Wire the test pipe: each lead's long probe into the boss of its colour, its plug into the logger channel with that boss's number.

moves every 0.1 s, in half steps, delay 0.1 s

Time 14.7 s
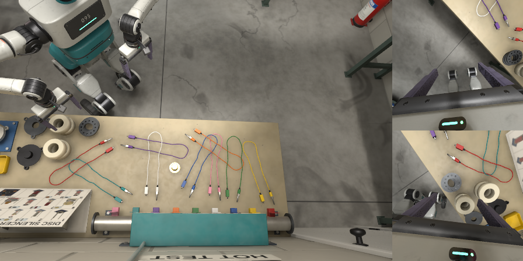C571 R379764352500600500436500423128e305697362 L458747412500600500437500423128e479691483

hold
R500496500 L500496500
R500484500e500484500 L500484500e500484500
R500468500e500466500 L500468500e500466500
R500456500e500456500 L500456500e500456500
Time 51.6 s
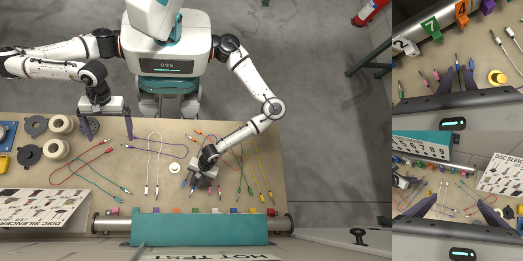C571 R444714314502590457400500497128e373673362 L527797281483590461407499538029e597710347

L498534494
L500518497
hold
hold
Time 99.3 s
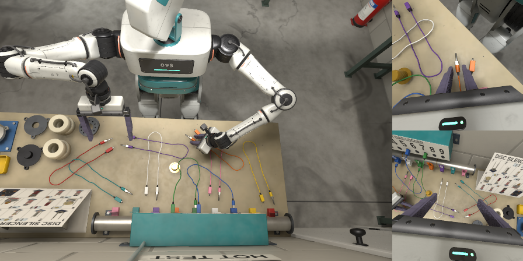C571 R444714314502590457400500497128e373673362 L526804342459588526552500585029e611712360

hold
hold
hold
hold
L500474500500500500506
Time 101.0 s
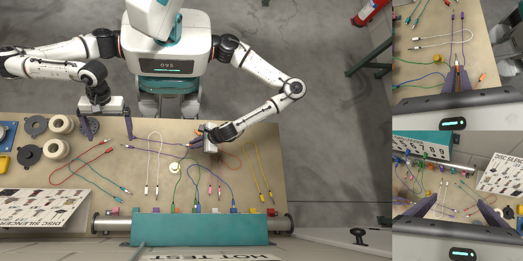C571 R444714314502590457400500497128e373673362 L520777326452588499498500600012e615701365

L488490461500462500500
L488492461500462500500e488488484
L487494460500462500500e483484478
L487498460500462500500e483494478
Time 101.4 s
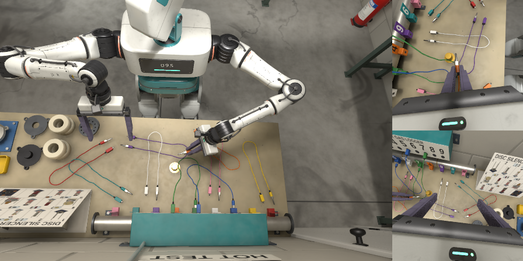C571 R444714314502590457400500497128e373673362 L517775318454588486470500595012e613699362

L485500458500462500500e480496475
L487500460500462500500
L487500460500462500500
L487506460498462501500
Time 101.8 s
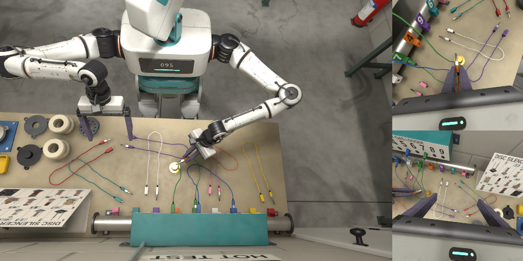C571 R444714314501590457400500497128e373673362 L514775307461588472441500581013e607698355

L488508461498462501500
L486510463500462500500
L489512463500462500500
L489514463500462500500
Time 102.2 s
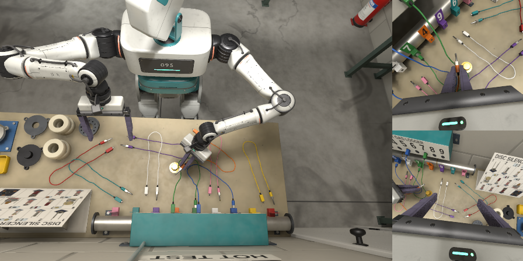C571 R444714314501590457400500497128e373673362 L511777300470588463423500563013e602700350

L489518466500462500500
L487522467500462500500e453516468
L489524466498462501500e452516471
L490524467498464501500e452518474
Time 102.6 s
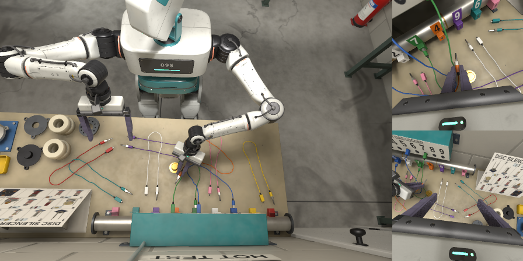C571 R444714314501590457400500497128e373673362 L509782292481588456408500539013e592704343

L491524469500464500500
L490526470500464500500
L488522469500466500500
L491520469500474500500
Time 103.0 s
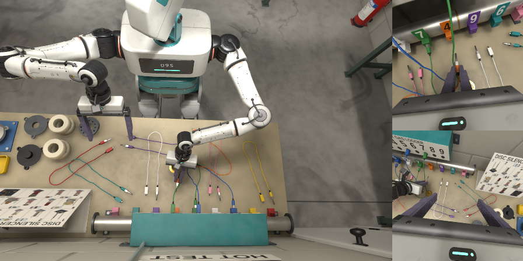C571 R444714314501590457400500497128e373673362 L506788284496588452400500509013e578709337

L497514470500482500500
L499510473
L498506478498498501500
L499504483
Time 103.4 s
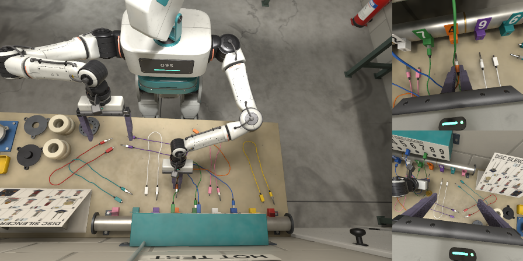C571 R444714314502590457400500497128e373673362 L505790279500588452400500500013e574711336

L500502490500500500500
L499500496
hold
hold
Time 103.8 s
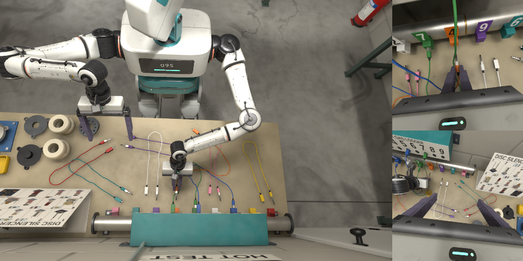C571 R444714314502590457400500497128e373673362 L505790277500588452400500500013e573712335

hold
L501500482500500500490
L500500464e486494495
L500500467
L500498474
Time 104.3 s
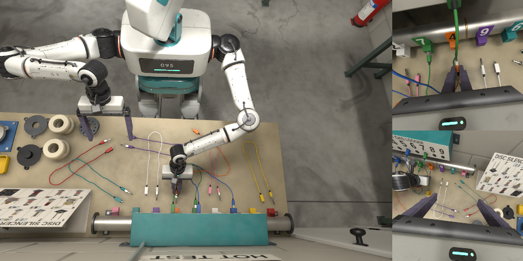C571 R443714314502590457400500497128e373673362 L505790271500588452400500500012e571711335

L500498480
L501500484
L500500490
hold
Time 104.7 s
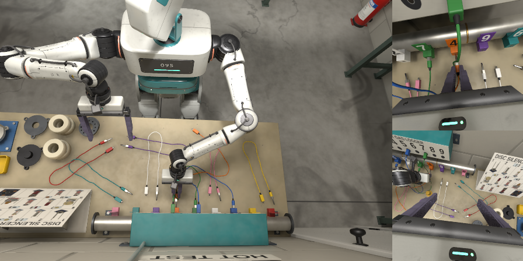C571 R444714314502590457400500497128e373673362 L505790268500588452400500500012e569711334

hold
hold
L499498488
L499498476
L501500472
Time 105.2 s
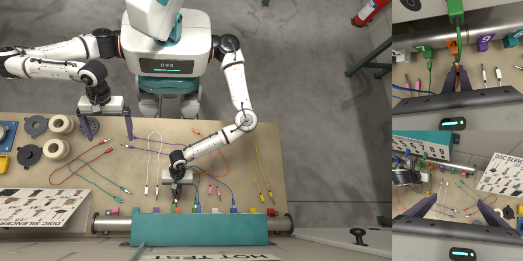C571 R444714314502590457400500497128e373673362 L505790266500588452400500500012e568712334

L500500467
L500500467
L501498466
L501498466
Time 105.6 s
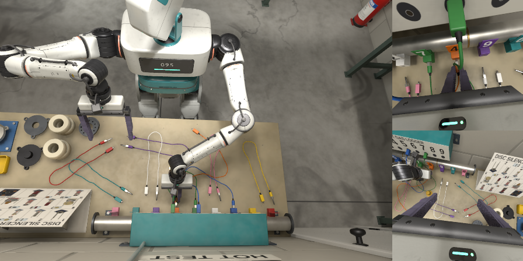C571 R444714315502590456400500497128e373673362 L505790264500589455400500500012e565712334

hold
hold
hold
L501498482
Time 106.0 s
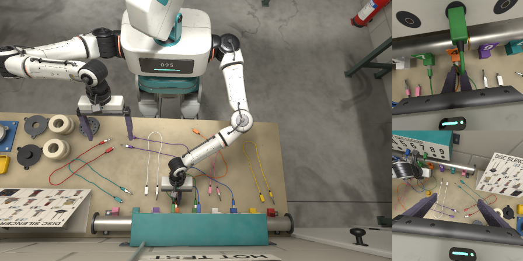C571 R444714314502590456400500497128e373673362 L505791261500589454400500500012e565712334

L500498477
hold
L500498480
L500498487
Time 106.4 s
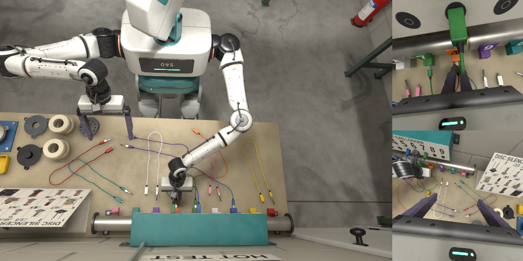C571 R444714315502590456400500497128e373673362 L505791261500589454400500500012e564713334

L501498494
L500498500
L500498503
L498498504
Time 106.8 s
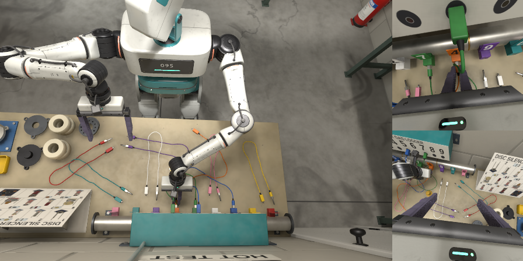C571 R444714314502590457400500497128e373673362 L505791261500588453400500500012e566713334

hold
hold
L498498504500500500517
hold
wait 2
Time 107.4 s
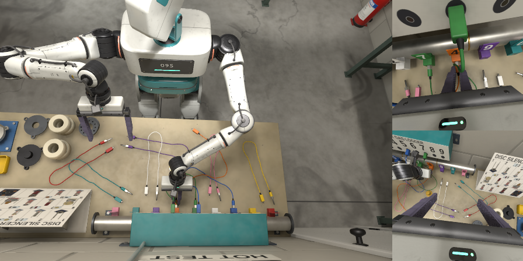C571 R444714314502590457400500497128e373673362 L505791261500588452400500500012e566713334

hold
L503500500
L502490506e503484498
L500468520e514472499
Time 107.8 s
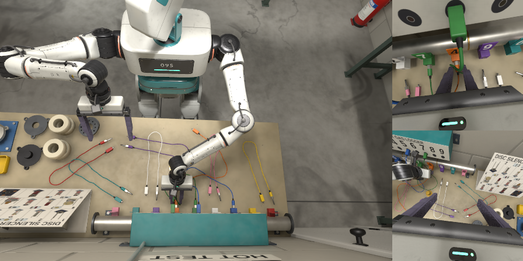C571 R444714314502590457400500497128e373673362 L505790262500588452400500500029e566713334

L499452528
L500448533500502500500
L503458536500506500500
L505474536502514499500
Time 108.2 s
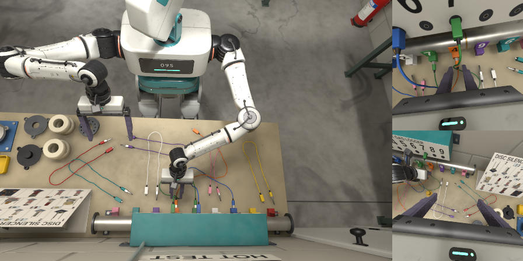C571 R444714314502590457400500497128e373673362 L505779269499588452400500502029e572705335

L506488541502524499500
L508494547502530499500
L511498550503534500500
L510498553503536500500e555492525
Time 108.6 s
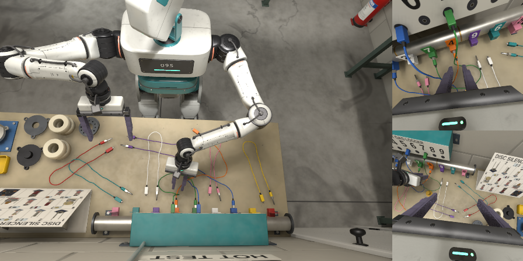C571 R444714314502590457400501497128e373673362 L507777279489588454403500524029e583704338

L510498553500538500500e551490526
L509498551500538500500e549490528
L509498551502536499500
L509496551503536500500
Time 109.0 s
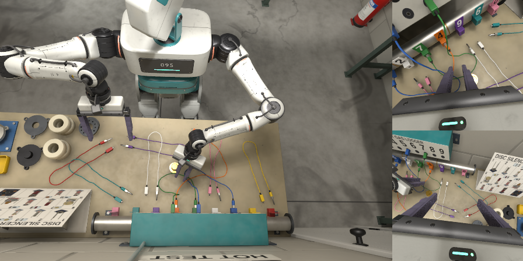C571 R444714314502590457400500497128e373673362 L510777291477588459413500550029e594702344

L512496551503536500500
L512498551502536499500
L511498550502536499500
L509498551502536499500
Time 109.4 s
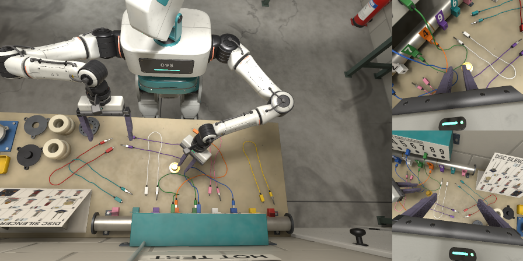C571 R444714314502590457400500497128e373673362 L512776302467589468431500572029e603701351

L512498551502538499500
L512498551502538499500
L515500552502536499500e525492526
L515500552502536499500
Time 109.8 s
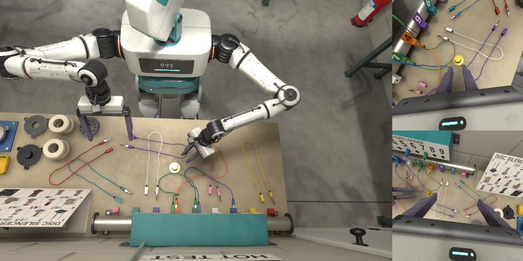C571 R444714314502590457400500497128e373673362 L514775312460589477451500587029e608701356

L515498549502538499500
L518500549500538497500
L518500549499536498500
L518500549500536500500
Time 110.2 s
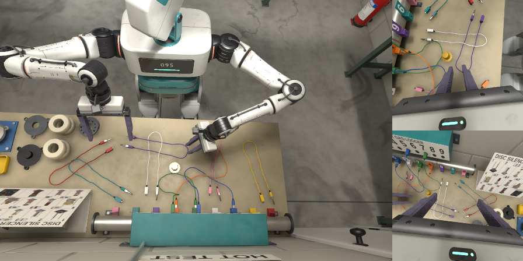C571 R444714314502590457400500497128e373673362 L519775325456589490480501598029e614700364

L518500549502538499500
L520500548502538499500
L521500550502536499500
L519500551500536497500
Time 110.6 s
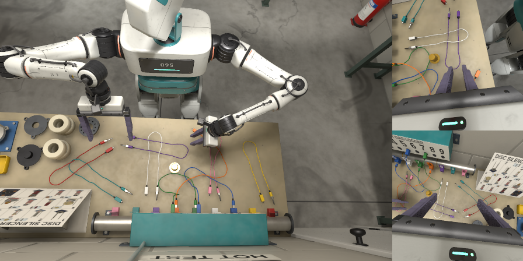C571 R444714314502590457400500497128e373673362 L523775336456590503508500600029e618701369

L520502548500536497500
L523504543500538500500
L528510536500538500500e507496509
L531516527502536499500
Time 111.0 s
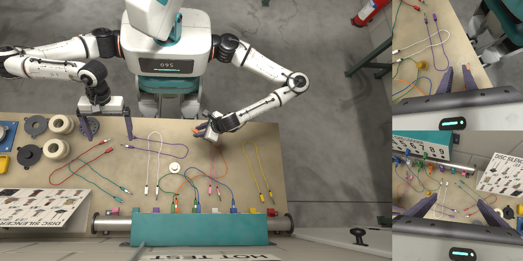C571 R444714314502590457400500497128e373673362 L528776344458590514532500595029e619701371

L533520517500536497500
L537524509499534498500
L529530508500528500500
L510534513500518500500
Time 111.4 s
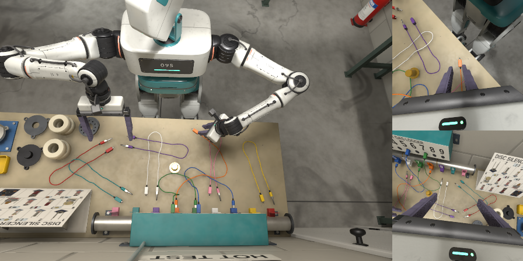C571 R444714314502590457400500497128e373673362 L536781348465590525558500582029e620702372

L494532512499510498500
L490524510
L491516507
L494510505
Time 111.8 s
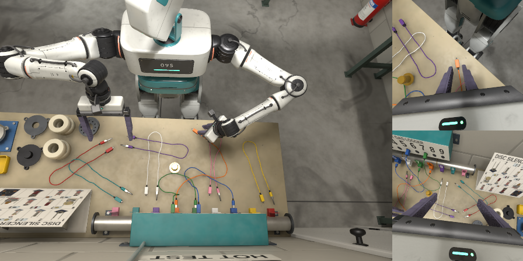C571 R444714314502590457400500497128e373673362 L534787350466591526561500579029e619704370

L497504502
hold
hold
hold
L492522503500498500500
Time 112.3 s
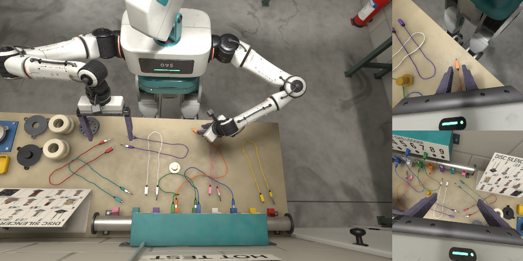C571 R444714314502590457400500497128e373673362 L534787351466591526561500579029e618705370

L485544509500496500500
L483558511500496500500
L485560509500496500500e487522483
L489550509e489516486
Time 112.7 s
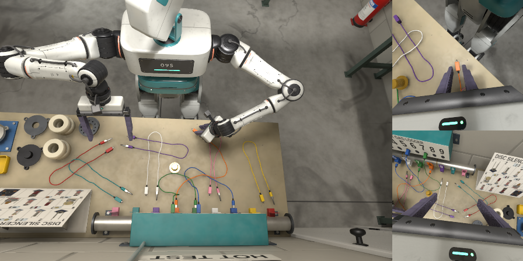C571 R444714314502590457400500497128e373673362 L531796352466591525559500580029e617708368

L495536504
L498520501
hold
L500502500500500500471
